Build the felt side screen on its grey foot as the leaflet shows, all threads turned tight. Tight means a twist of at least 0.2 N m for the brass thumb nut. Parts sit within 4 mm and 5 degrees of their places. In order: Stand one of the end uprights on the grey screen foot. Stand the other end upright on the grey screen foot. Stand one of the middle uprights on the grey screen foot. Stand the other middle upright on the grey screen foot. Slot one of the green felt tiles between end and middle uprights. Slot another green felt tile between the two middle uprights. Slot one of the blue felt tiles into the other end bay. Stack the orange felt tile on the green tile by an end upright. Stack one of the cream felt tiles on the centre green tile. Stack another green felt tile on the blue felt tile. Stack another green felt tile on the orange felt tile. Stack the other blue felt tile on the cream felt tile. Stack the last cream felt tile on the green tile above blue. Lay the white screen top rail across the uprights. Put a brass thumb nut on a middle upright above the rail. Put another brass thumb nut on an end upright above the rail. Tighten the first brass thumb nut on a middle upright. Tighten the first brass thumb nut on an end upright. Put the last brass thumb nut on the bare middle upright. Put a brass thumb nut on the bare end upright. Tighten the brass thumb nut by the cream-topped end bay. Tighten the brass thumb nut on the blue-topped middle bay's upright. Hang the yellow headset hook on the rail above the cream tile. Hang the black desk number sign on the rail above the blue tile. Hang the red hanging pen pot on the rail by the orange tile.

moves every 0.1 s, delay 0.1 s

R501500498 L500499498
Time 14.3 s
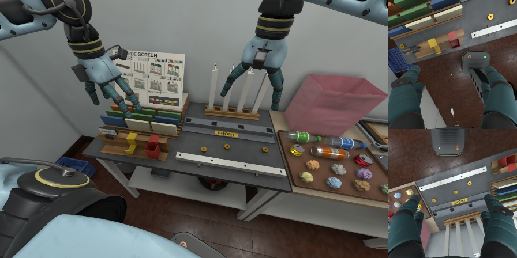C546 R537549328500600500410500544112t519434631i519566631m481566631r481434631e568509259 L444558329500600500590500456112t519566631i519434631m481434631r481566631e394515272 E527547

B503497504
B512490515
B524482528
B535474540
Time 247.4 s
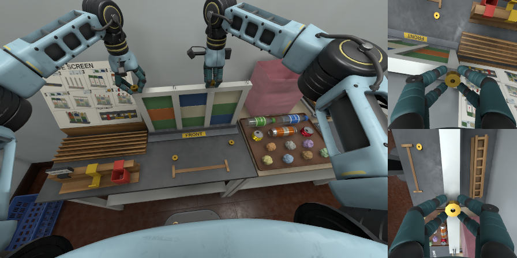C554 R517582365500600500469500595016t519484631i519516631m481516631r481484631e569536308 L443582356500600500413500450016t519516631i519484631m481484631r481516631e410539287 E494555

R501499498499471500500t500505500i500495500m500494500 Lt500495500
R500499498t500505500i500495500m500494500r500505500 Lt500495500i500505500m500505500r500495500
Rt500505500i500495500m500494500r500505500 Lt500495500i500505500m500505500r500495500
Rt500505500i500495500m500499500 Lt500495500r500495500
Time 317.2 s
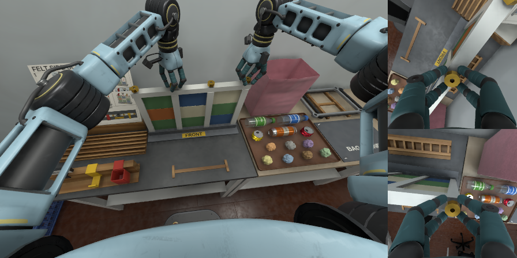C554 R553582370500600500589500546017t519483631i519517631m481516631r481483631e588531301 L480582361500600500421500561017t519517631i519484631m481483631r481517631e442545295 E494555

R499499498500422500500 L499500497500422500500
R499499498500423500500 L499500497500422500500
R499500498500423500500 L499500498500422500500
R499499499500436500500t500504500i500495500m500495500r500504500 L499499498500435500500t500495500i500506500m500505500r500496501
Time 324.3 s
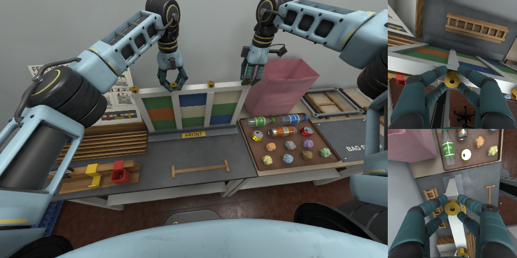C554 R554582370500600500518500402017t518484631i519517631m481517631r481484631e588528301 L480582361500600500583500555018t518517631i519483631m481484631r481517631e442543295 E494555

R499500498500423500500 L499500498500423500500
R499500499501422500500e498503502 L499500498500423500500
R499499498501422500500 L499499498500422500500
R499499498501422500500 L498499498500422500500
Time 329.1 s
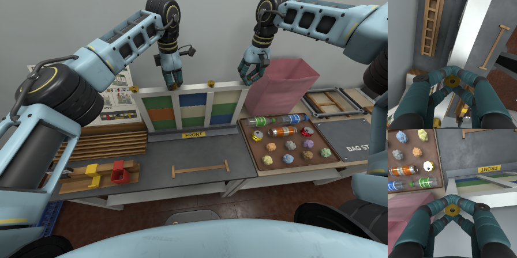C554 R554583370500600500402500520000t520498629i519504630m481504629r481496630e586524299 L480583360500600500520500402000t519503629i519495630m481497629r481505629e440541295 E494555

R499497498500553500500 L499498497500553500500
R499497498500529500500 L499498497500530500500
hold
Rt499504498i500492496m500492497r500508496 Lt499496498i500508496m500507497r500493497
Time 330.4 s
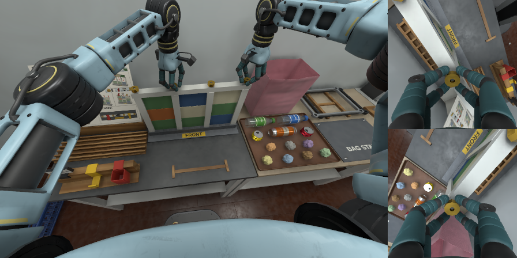C554 R553582370500600500429500570016t518483631i519515631m481515631r481485631e585522300 L480582360500600500463500407016t518517631i519484631m481484631r481516631e441541295 E494555

Rt500501500 Lt500499500
R499500498500487500500 L499499498500486500500i500501500m500501500r500499500
R499499498500464500500i500499500 L499499498500463500500r500499500e504504499
R500499498500442500500r500501500 L499499498500441499500
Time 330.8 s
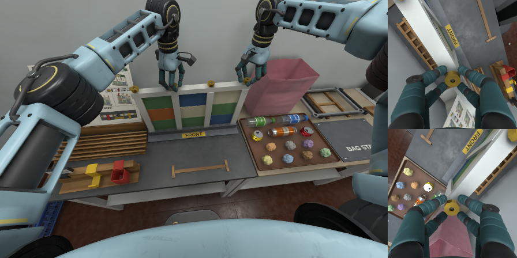C554 R553582370500600500424500565018t518483631i519517631m481517631r481483631e585523300 L480582360500600500470500405018t518517631i519483632m481483632r481517631e441541295 E494555

R500499498501429500500 L499500498500429499500
R499499498501425500500 L499500498500424500500
R499500498500423500500 L498500498500423500500
R499499498500423499500 L498499498500422500500
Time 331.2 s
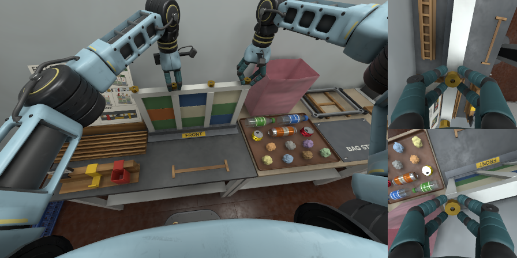C554 R553582370500600500400500492017t518484631i519517631m481517631r481483631e587525300 L480582361500600500547500411017t518517631i519484631m481483631r481517631e441542295 E494555

R499499498500422499500e498505503 L498499498500422500500
R499499499501422500500 L499499498500422500500
R499499499500422500500 L499500498500422500500
R499499498500423500500 L499500498500422500500
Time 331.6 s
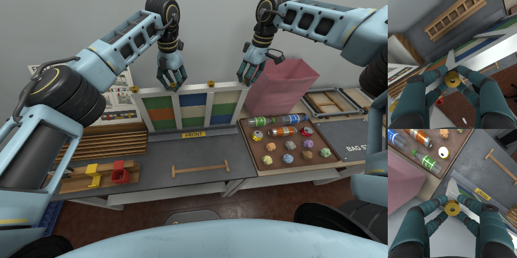C554 R554582370500600500443500418017t518484631i519517631m481517631r481483631e587527300 L480582361500600500598500481017t518517631i519484631m481483631r481517631e441542295 E494555

R499500498500423500500 L499500498500422500500
R499500498501423500500 L499500498500422500500
R499499499501422500500e499504501 L499500497500422500500
R499499498501422500500 L499499497500422500500
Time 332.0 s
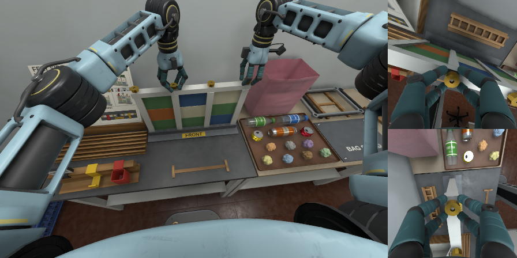C554 R553583370499600500528500404017t518484631i519517631m481517631r481483631e588529301 L480583361500600500577500564016t518517631i519484631m481483631r481517631e441543295 E494555

R499499498501422499500 L498499497500423500500i500499500e504506501
R499499498500423499500 L498500498500423500500
R499499498500423500500 L499500498500422500500
R499499499500423500500 L499500498500422500500
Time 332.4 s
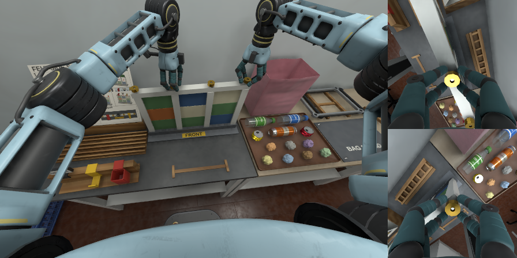C554 R553582370500600500592500461017t518484631i519517631m481517631r481483631e588530301 L480582361500600500499500600017t518517631i519483631m481483631r481517631e441544296 E494555

R500499499500422500500e498503502 L499499498500422500500
R499499498500422500500 L499499498500422500500
R499499498500422500500 L499499498500422500500
R499500498501423500500 L499500498500422500500
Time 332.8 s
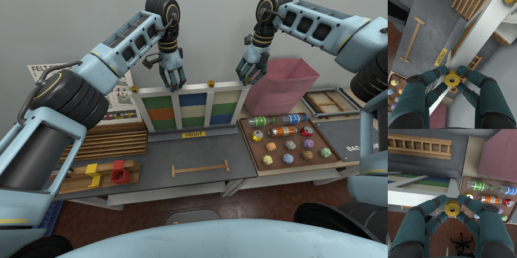C554 R553582370500600500588500547017t518484631i519517631m481517631r481483631e588531301 L480582361500600500421500562017t518517631i519483631m481483631r481517631e442545295 E494555

R499500499501423500500 L499500498500422500500
R499499499500423500500 L499500498500422499500
R499499499500422500500e497502501 L499500498500422499500
R499499498500435500500t500504500i500495500m500496500r500505500 L499499497500436499500t500494500i500506500m500506500r500495500
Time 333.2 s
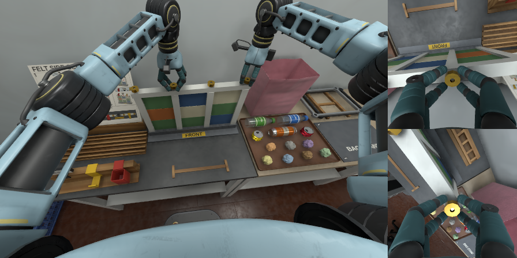C554 R553582370500600500520500598017t518484631i519517631m481517631r481483631e589533302 L480582361500600500403500477017t518517631i519483631m481483631r481517631e442545295 E494555

R499499498500459500500 L499499497500460500500
Rt500504500i500495500 L499499498500481500500r500495500
Rt500505500i500495500m500496500r500505500 Lt500494500i500506500m500506500r500495500
Ri500495500m500496500r500505500 Lt500494500i500506500m500506500r500495500
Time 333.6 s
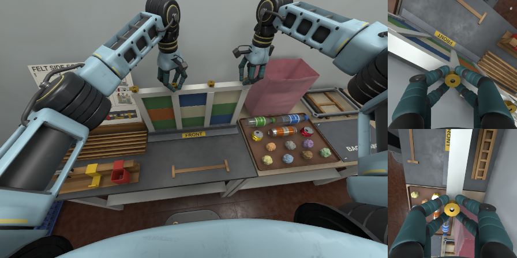C554 R554582370499600500473500596009t518487631i519512631m481513631r481488631e589533302 L480582361500600500423500436007t518511631i519488631m481488631r481512631e442545296 E494555

Rt500505500i500495500m500496500r500505500 Lt500499500i500506500m500506500r500499500
Rt500499500i500495500m500501500r500505500 Lt500498499i500503499m500502499r500497499
Rt500502499i500497499m500497499r500504499 Lt500494497i500508496m500508496r500491496
Rt500506497i500491495m500491496r500509495 Lt500489495i500513493m500513493r500484493
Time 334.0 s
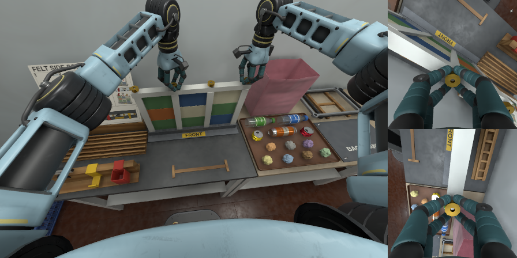C554 R554582370500600500473500596002t518490631i519508632m481512631r481491632e589533302 L480582361500600500423500436002t518509632i519491632m481491632r481511632e443545296 E494555

Rt500510495i500486492m500484493r500515492 Lt500488494i500515492m500516492r500482491
R499499498500513500500t500510496i500485492m500484493r500516492 L499499498500513500500r500487493
R499499498500536500500 L499499497500537500500i500514493r500488494
R499498498500558500500 L499499497500559500500r500487494
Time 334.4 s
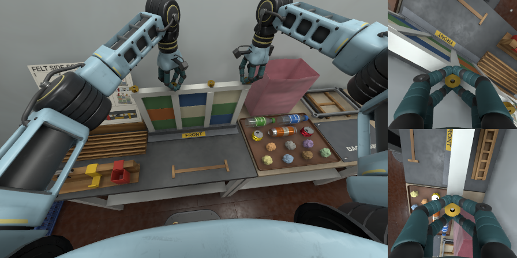C554 R554583370500600500480500598000t519494629i519506630m481506629r481495630e589533301 L480583361500600500419500442000t519506630i519494630m481496630r481505629e442545295 E494555

R499498498500571500500t500507497i500488494 L498498497500571500500
R499498498500576500500m500489495 L498498497500576500500
R499498498500577500500r500512494e496495501 L498498497500577500500
R498498498500577500500i500489494 L498498497500578500500
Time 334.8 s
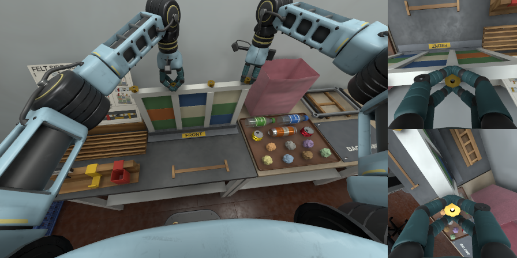C554 R554583370499600500555501583000t519496629i519503629m481505629r481496629e588532301 L480583360500600500401500517000t519504629i519495630m481497629r481504629e442544295 E494555

R498498497500578500500 L498498497500578500500
R498498497500578499500 L498498497500578499500
R499498497500578499500 L499498498500578499500
R499497498500578500500 L499498498500578500500
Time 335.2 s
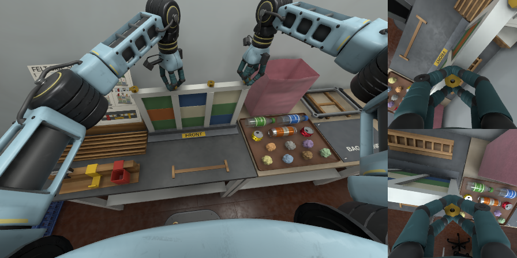C554 R553583370500600500600500510000t519496629i519503629m481505629r481496629e588531301 L479583360500600500451500587000t519504629i519495630m481497629r481504629e441544295 E494555

R499497498501578500500e496495500 L499498498501578500500e504500500
R499497498500578500500 L499498497501578500500
R499498497500577500500 L499498497501578500500
R499497497500577500500 L499498497500578500500
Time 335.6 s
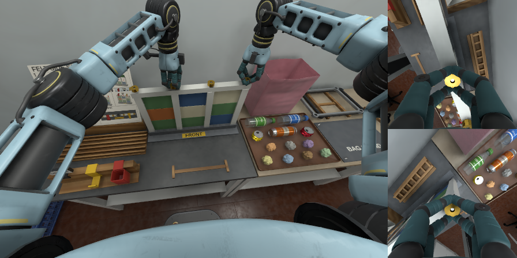C554 R554583370500600500570500429000t519496629i519503629m481505629r481496629e588529300 L480583360500600500537500593000t519504629i519495630m481497629r481504629e441543295 E494555

R499497497500578500500 L499498497500578500500
R499497498500578500500e494494501 L499498497500578500500
R499498498500578500500 L499498497500578499500
R499497498500578500500 L499498497500578499500
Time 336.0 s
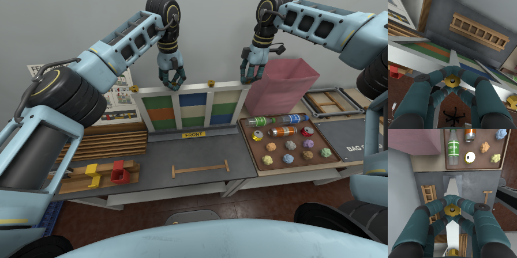C554 R553583370500600500489500401000t519496629i519503629m481505629r481496630e588527300 L480583360500600500595500530000t519504629i519495630m481497629r481504629e441543295 E494555

R499497497500578500500 L499498498500578500500
R499497498500578500500 L499498497501578500500
R499497498500577500500 L499498497501578500500
R499497498500577500500e492493501 L499498497500578499500t499493497i500512494m500510495r500490495
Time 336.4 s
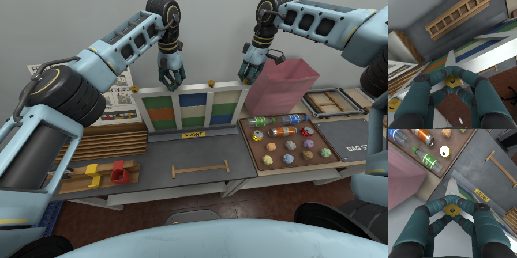C554 R553583370500600500416500446000t519496629i519503629m481505629r481496630e587526300 L479583360500600500583500445000t519504629i519495630m481497629r481504629e441542295 E494555

R499497498500578500500 L499498497500578500500t499498499i500506497m500504498r500496498
R500497498500578500500 L500498497500578500500
R500497498500578500500 L499498497500578500500
R499497497500564500500 L499498497500565500500t499496499i500509496m500506497r500493497
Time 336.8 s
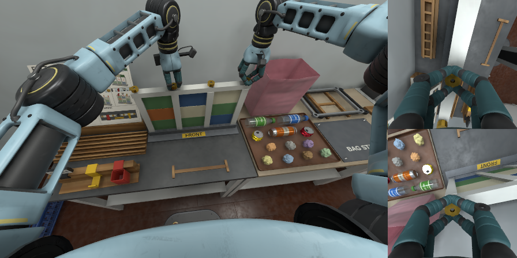C554 R554583370500600500405500531000t519496629i519503629m481505629r481496630e586523299 L480583360500600500509500400000t519504629i519494630m481497629r481506630e440541295 E494555

R499497497500541500500 L499498497500541500500t499495498i500510495m500507496r500491496
Lt499494497i500511494m500509495r500490495
Lt499493497i500513494m500510495r500489495
L499498497500502500500i500514493m500511494r500488494
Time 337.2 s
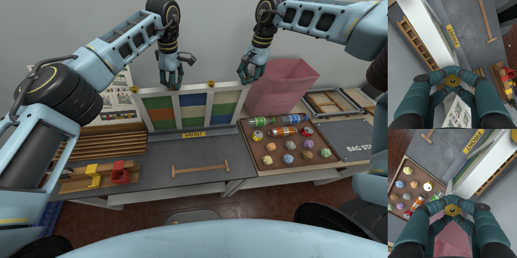C554 R553583370500600500429500570000t519496629i519503629m481505629r481496630e585523299 L480583360500600500464500407000t519503629i519495630m481497629r481505630e440541295 E494555

hold
Lt499493496m500511494r500487493
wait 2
R499496497 L499497496
R499495497 L498497495
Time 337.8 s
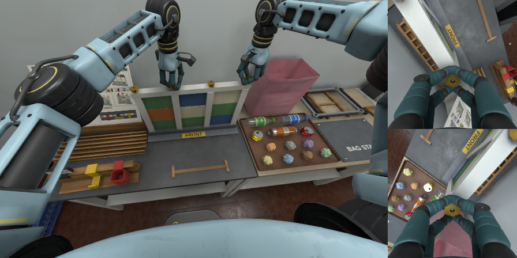C554 R553583370500600500429500570000t519496629i519503629m481505629r481496630e585522299 L480583360500600500463500407000t520503629i519495630m481498629r481505629e440541295 E494555

hold
hold
L499497496
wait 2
Rt499505498i500490495m500490495r500510494 Lt499494497i500512494m500509495r500489495
Rt499499500i500499499m500498499r500502498 Lt499501499i500504497m500501498r500497498
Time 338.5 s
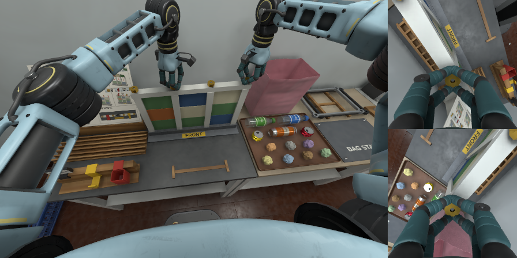C555 R553582369500600500429500570000t519496629i519503629m481505629r481496630e585522299 L480583360500600500463500407000t520503629i519495630m481498629r481505629e440541295 E494555

Rt499491501i500509501m500507501r500492500 Lt499510501i500493500m500490501r500507501
Rt499488502i500513502m500511502r500488501 Lt499513502i500488502m500486502r500512502
Rt499488502i500514502m500512502r500487501 L499497497t499513502i500488502m500486502r500513502
Rt500492501i500512501r500489501 Lt499509501i500490501m500488501r500511501
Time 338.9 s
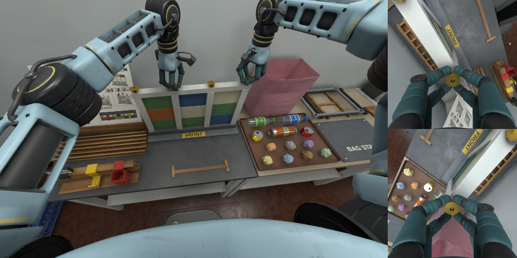C554 R553582370500600500429500570012t518485631i519513631m481514631r481487630e585522300 L480582360500600500463500407012t519515631i519486631m481487631r481514631e440541295 E494555

Rt500497501i500505501m500504501r500495501 Lt500503500i500496500m500496500r500504500
Rt500501500i500501500m500501500r500500501 Li500499500
R499500499500489500500i500498500r500502500 L499500499500489500500t500498500i500501500m500502500r500498500
R500499498500466500500m500499500 L499499498500466500500
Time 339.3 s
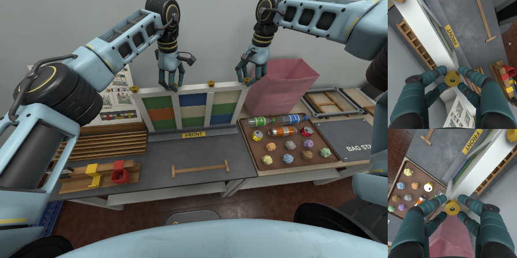C554 R553582370500600500427500569019t518483631i519518631m481517631r481482631e585522300 L480582360500600500465500406019t519518631i519482631m481482631r481518631e440541295 E494555

R500499497500444500500 L499499497500443500500
R499499498500430500500 L499499497500430500500
R499499499501424500500e500505502 L499500498500424500500e503505500
R499500499500423500500 L498500498500423500500
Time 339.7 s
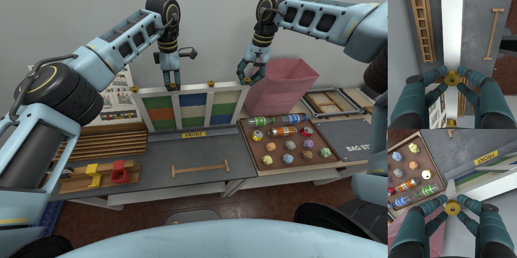C554 R553582370500600500400500505017t518484631i519517631m481517631r481483631e586524300 L480582360500600500534500406017t518516631i519483631m481483631r481517631e441541295 E494555

R499499498500422500500 L498500498500422500500
R499499498500422500500 L499500498500422500500
R499499498501422500500 L499499498501422500500
R499500498501423500500 L499499498501423500500
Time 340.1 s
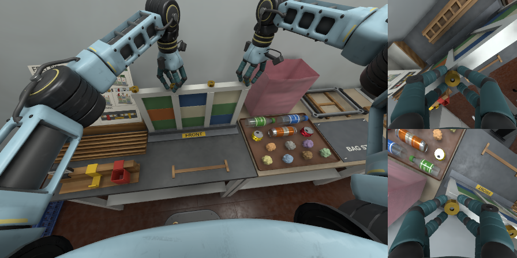C554 R553582370500600500433499426017t518484631i519517631m481517631r481483631e587526300 L480582360500600500595500468017t518516631i519483631m481483631r481517631e441543295 E494555

R499499498501423500500 L499499498501423500500
R499499498500422499500 L499500498500422500500
R499499499501422499500e498504502 L499500498500422500500
R499499498500422500500 L499500498500422500500
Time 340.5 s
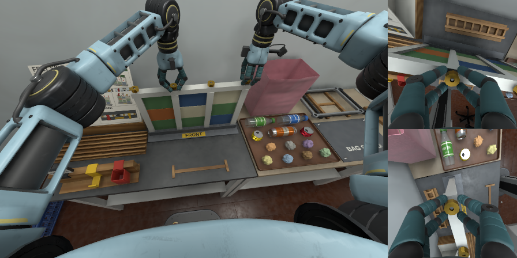C554 R553582370500600500516500401017t518484631i519517631m481517631r481483631e588528301 L480582360500600500585500553017t518516631i519483631m481483631r481517631e441543295 E494555

R499500498500422500500 L499500497500423500500
R500499498500422500500 L499499497500423500500
R499499499501422500500 L498499498500422500500
R499499499501423500500 L498499498500422500500
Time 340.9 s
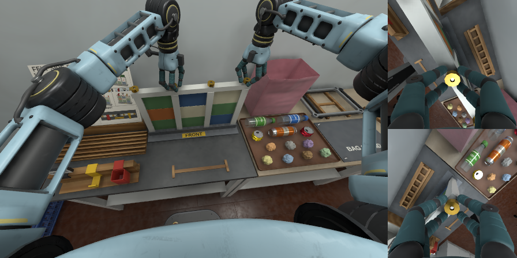C554 R553582370500600500587500450017t518484631i519517631m481517631r481483631e588530301 L480582360500600500513500599017t518516631i519483631m481483631r481517631e441543295 E494555

R499499498501423500500e498503502 L499500498500422500500e503505501
R499499498500422500500 L499500498500422500500
R499499498500422500500 L499500498500422500500
R499499498500422500500 L499499498500422500500
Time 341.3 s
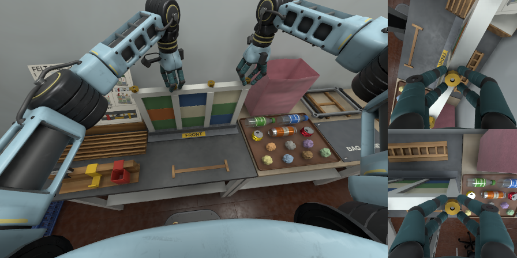C554 R553582370500600500593500536017t518484631i519517631m481517631r481483631e588531301 L480582360500600500431500572017t518516631i519483631m481483631r481517631e441544295 E494555

R499499498501422500500 L499499498500423500500
R499499498501422500500 L499499498500423500500
R499500498500422500500e497502502 L499500498500422500500
R499499499500423499500 L499500497500422500500
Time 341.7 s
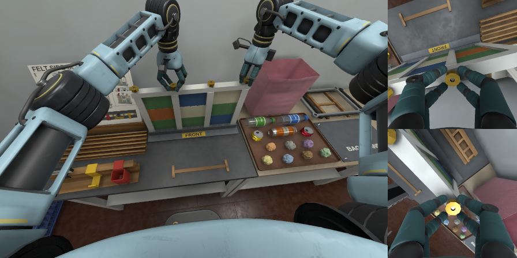C554 R553582370500600500531500595017t518484631i519517631m481517631r481483631e589532301 L480582360500600500400500492017t518516631i519483631m481483631r481517631e442545296 E494555

R499499499500434499500t500505500i500495500m500495500r500505500 L498500498500433500500t500495500i500505500m500504500r500495500
R499499499500457500500 L498499498500457500500
R499499498500479500500t500505500i500495500m500495500 Lt500495500i500505500m500505500r500495500
Rt500505500i500495500m500495500r500505500 Lt500495500i500505500m500505500r500495500
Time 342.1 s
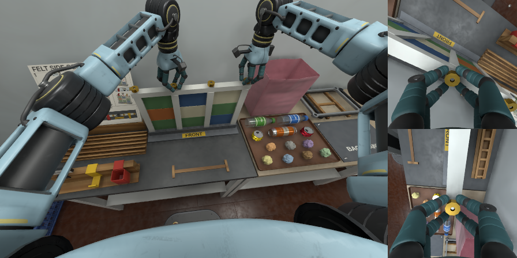C554 R553582370500600500473500596008t518488631i519512631m481513631r481487631e589533301 L479582360500600499422499438008t518512631i519487631m481487631r481512631e442545295 E494555

Rt500505500i500495500m500494500r500505500 Lt500495500i500505500m500504500r500495500
Rt500501500i500495500m500499500 Lt500495500i500506500m500505500r500495500
Ri500497500m500500499r500505500 Lt500501500i500500499m500505500r500494500
Rt500504498i500496498m500494497r500504498 L499500498t500498499i500504498m500503499r500496498
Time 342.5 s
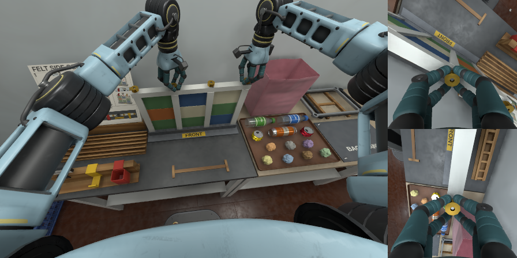C554 R553582370500600500472500596003t518490632i519509632m481512632r481491631e589533301 L479582360500600499422500437003t518509632i519490632m481491631r481510632e442545296 E494555

Rt500508497i500490496m500487495r500509496 Lt500494497i500510495m500508496r500490495
Rt500512495i500485492m500482492r500514492 Lt500491496i500513494m500510494r500488493
R499499498500511500500i500485492m500483492r500515492 L499499497501511500500i500512495m500509495r500490495
R499499498500534500500t500509496i500485492 L499499497501534500500i500508497m500509496
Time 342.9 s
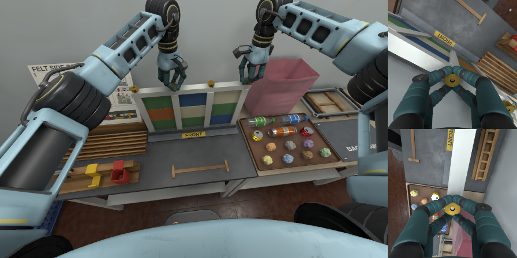C554 R553582370500600500474500597000t519495630i519507630m481506630r481493630e589533301 L479582360500600500421500439000t519507630i519494630m481493630r481506630e442545295 E494555

R499499498500556500500 L499499497500556499500
R499498498500570500500i500488494 L499499498500570500500i500509496r500491496
R499498498500575500500m500488494r500512494e496495500 L499499498500575500500t500493497i500511495m500510495r500489495
R499498498500577500500 L499499498500577500500t500492497i500512494m500511495r500488494
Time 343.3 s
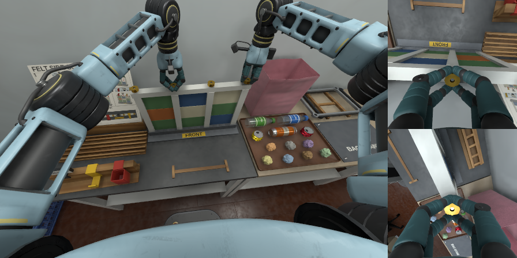C554 R553582370500600500543500590000t519497629i519504629m481504629r481495629e589532301 L480582360500600500400500505000t519506630i519494630m481495629r481505630e441545295 E494555

R499498498500578500500 L498498497500578500500t500491496i500514493m500511494r500487493
R499498498501578500500 L499498497500578500500
R499498498501578500500 L499498497500578500500
R499498498500578500500 L499498497500578500500r500488494
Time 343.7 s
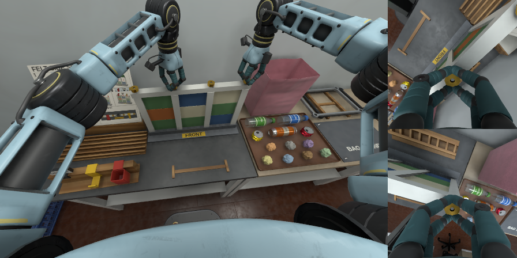C554 R553582370500600500597500524000t519497629i519504629m481504629r481495629e589531301 L480582360500600500441500580000t520504629i519495629m481496629r481504629e441544295 E494555

R499497498500578500500 L498498497500578499500
R499497498500578500500e494494501 L498498498500578499500e503501500
R499497497500578500500 L499498498501577499500
R499498497500578500500 L499498497501577500500
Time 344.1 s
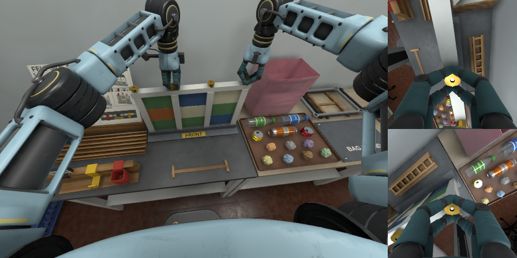C554 R553582370500600500580500440000t519497629i519504629m481504629r481495629e588529300 L479582360500600500525500597000t520503629i519495629m481496629r481504629e441544295 E494555

R499497497500578500500 L499498497501578500500
R499498498500578500500 L499498497500578500500
R499498498500578500500 L499498497500578500500
R499497498500578500500e494494501 L499498497500578500500
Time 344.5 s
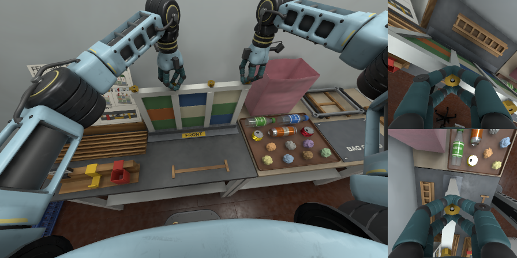C554 R554582370500600500503500400000t519497629i519503629m481504629r481495629e588528300 L480582360500600500591500542000t520503629i519495630m481496629r481504629e441543295 E494555

R499497498500578500500 L499498497500578499500
R499497498500578500500t499504499i500493497m500492497r500507497 L499498497500578499500
R499497498500578500500t499505498m500490496r500507497 L499498497500578500500
R499497498500578500500t499508496i500492495m500488494r500507496 L499498497500578500500
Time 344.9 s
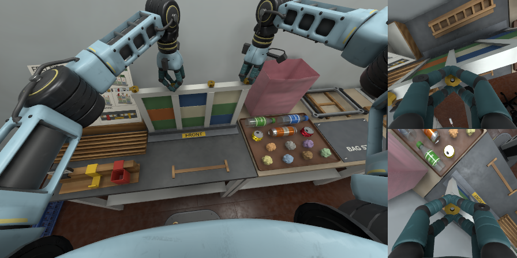C554 R554582370500600500425500434000t520494631i519502629m481507631r481499628e587526300 L480583360500600500590500456000t520500627i519492631m481499628r481507631e440542295 E494555

R499498498500578500500t499510495i500491495m500486493r500508496 L499498497500578500500i500517492m500508496r500484492
R499498498500579501500i500491495m500484492r500507496e493493501 L499498497500579500500
R499499498500579501500t499513494 L498499498500579500500
R498500499500579500500i500496498 L499499498500578499500
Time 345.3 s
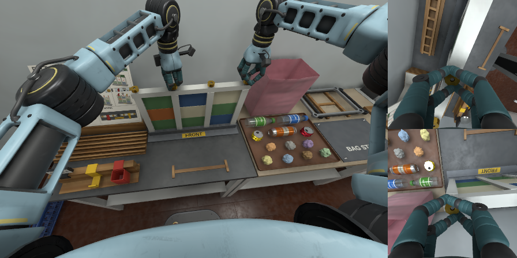C554 R554582370500600500401500516000t519488632i519495625m481512632r481506625e586524300 L479582360500600500523500403000t520498627i519491631m481501626r481508631e440542295 E494555

R498499499500568500500r500501499 L499500497500567499500
R498498499500545500500m500475489r500498501 L500501497500544500500r500481491
R497501499500523500500 L500502497500523500500t498501501
hold
